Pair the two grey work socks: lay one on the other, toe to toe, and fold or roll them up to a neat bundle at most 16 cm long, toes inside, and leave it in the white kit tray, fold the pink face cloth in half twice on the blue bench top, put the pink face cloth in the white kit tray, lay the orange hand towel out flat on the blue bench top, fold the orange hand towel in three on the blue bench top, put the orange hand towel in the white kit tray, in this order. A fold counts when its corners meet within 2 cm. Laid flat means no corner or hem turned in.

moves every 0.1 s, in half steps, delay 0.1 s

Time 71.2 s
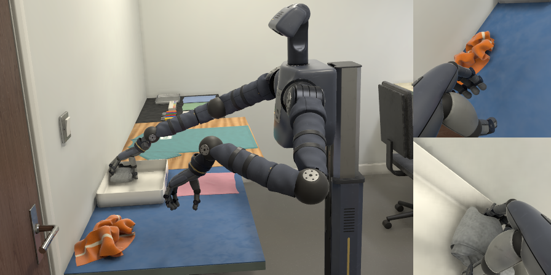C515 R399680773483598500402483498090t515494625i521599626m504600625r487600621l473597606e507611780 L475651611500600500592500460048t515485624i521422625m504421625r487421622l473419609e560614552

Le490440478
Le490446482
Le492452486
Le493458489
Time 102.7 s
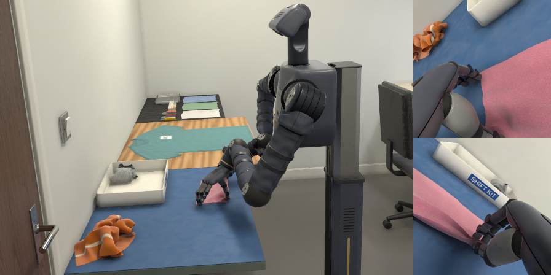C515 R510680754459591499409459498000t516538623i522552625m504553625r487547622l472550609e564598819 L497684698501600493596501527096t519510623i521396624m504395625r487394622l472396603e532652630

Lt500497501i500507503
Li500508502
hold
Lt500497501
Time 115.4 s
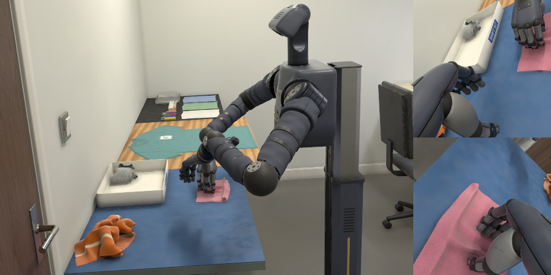C515 R496683727499600499493499400037t514518625i521570625m504570625r487570621l472570609e542610810 L484654666492599511559514420064t515493625i521414625m504414625r488413622l472411609e529616566

Rt501504499i500496499r500492500l500494500
Rt501510498i500492499m500494499r500492500l500493500
Rt502516496i500489498m500493498r500493500l500493500
hold
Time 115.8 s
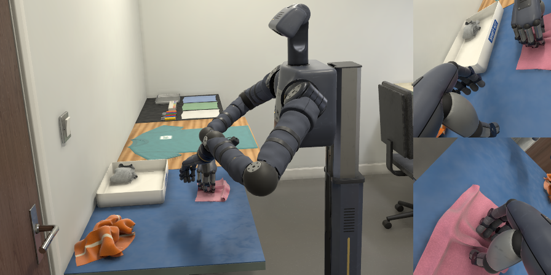C515 R496683727499600499493499400023t515527623i521564625m504565625r487562622l472564609e542610810 L484654666492599511559514420064t515493625i521414625m504414625r488413622l472411609e529616566

R502504501t501511497i500493498m500495499r500496500l500497500
R500504500t500502500i500497500m500497500r500496500l500496500
Rt499498501i500498500m500498501r500496500
Rt499496502i500499501l500497500
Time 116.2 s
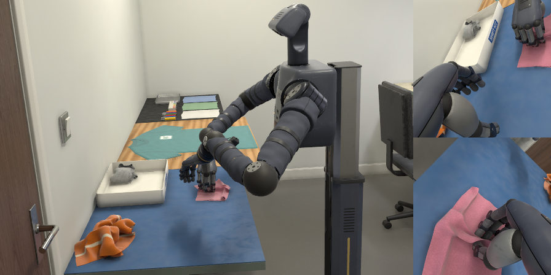C515 R496684727499600498493498400007t516536622i521557624m504559624r487557622l472559609e542610810 L484654666492599511559514420064t515493625i521414625m504414625r488413622l472411609e529616566

R501506503m500499501r500497500l500497500
Rt500497501r500497500
R501506503t500497501l501498500
Rt500496501r500498500l501498500
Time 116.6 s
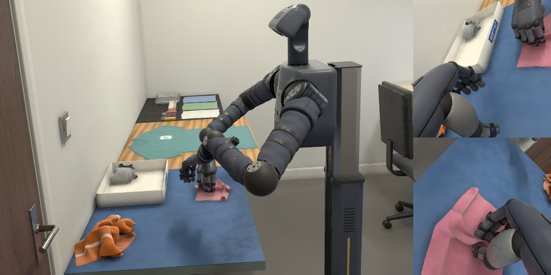C515 R496683727499600498493498400009t516533623i521556624m504558625r487553622l473555609e542610810 L484654666492599511559514420064t515493625i521414625m504414625r488413622l472411609e529616566

hold
Rl500499500
Rt499496501i500501501
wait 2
Rt500501500i500499500m500499500r500499500
R501506503t501507499i500496499m500497500
Rt501513497i500493498m500495499
Rt501514496i500492498r500499500l500499500
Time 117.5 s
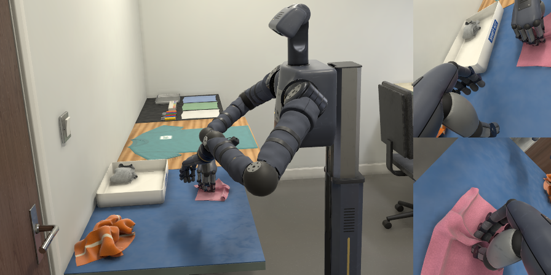C515 R496683727499600498493498400006t516534623i521555625m504555625r487552622l473554609e542610810 L484654666492599511559514420064t515493625i521414625m504414625r488413622l472411609e529616566

Rt501513496m500496499r500498500l500498500
Rt501513496i499491497m500496499l500497500
R501508503m500495499r500497500
Rt501514496i499491497l500498500
Ri500490497m501495498
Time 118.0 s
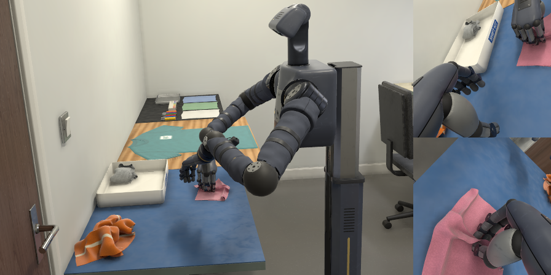C515 R496683727499600498493498400004t516535623i521554625m504553625r487550622l472551609e542610810 L484654666492599511559514420064t515493625i521414625m504414625r488413622l472411609e529616566

R501506503r500498499l500499500
Rt501515495m501495498l500499500
Ri499490496l500499500
Rm500495498r501498500l500499500
hold
Rt501516495
Rm500495498
hold
R499492502i498489497
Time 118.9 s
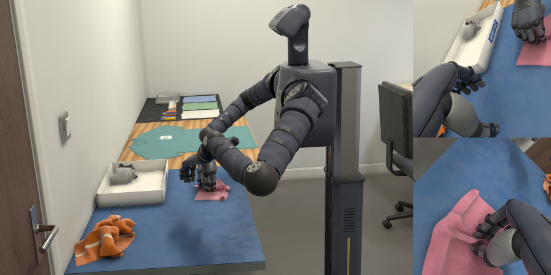C515 R496683727499600498493498400003t516535624i522554625m504553625r488548622l472549609e542610810 L484654666492599511559514420064t515493625i521414625m504414625r488413622l472411609e529616566

R499478502
R499464502i498488496m500495498
R500456500503500499500t501516494i499488495m501494497
R502452501t501517494m501494498
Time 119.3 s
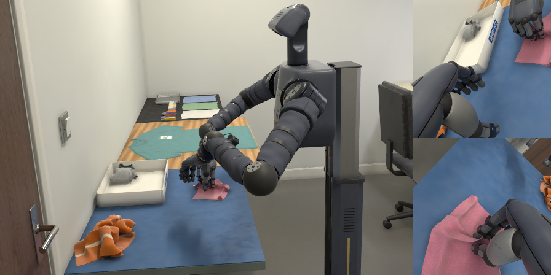C515 R496676727500600499493499400002t516536624i521553626m504552625r488548622l472549609e542607811 L484654666492599511559514420064t515493625i521414625m504414625r488413622l472411609e529616566

R500454500
R500466500501500498500
hold
hold
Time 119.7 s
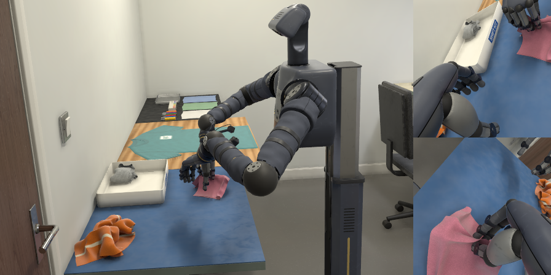C515 R496669727500600500493500400002t516536624i521553626m505552626r488548622l472549609e542605812 L484654666492599511559514420064t515493625i521414625m504414625r488413622l472411609e529616566

R500500500
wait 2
R497488501 L502504492505502503500
R496474502 L505510484511504509500
R495458504500498500500 L507516476518506513500
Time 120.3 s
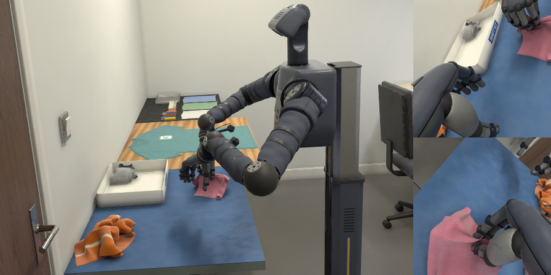C515 R495668728501600500493500400002t516536624i521553626m505552626r488548622l472549609e542604812 L484654665491599513558516420064t515493625i521414625m504414625r488413622l472411609e530616565

R494446506 L511522469523510516500
R490442508499498502500 L510524467527512518500
R489442510 L510524467528510516500
R491452511500498500500 L509520473524508514500
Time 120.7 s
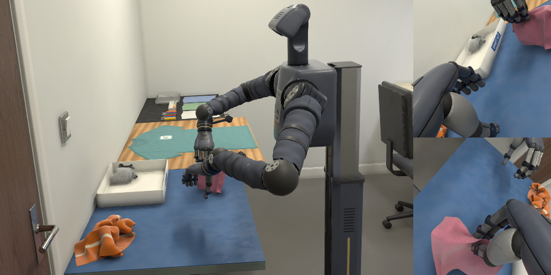C515 R494656729500600500495500400002t516536624i521553626m505552626r488548622l472549609e543599814 L486659659480593532548538421064t515493624i521414625m504414625r488413622l472411609e545610554

R491464511 L506516478519506511500
R493480508 L501508487510504506500
L499502495503500502500
hold
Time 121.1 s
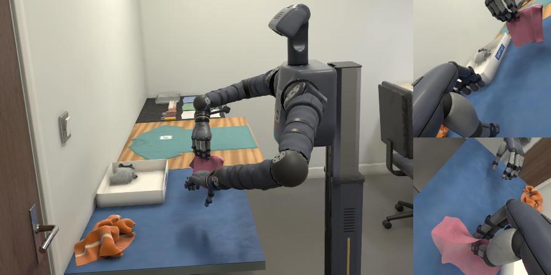C515 R492649731500600500495500400002t516536624i521553626m505552626r488548622l472549609e543598814 L486661655475587543542550424064t515493624i521414625m504414625r488413622l472411609e546605552

hold
hold
hold
hold
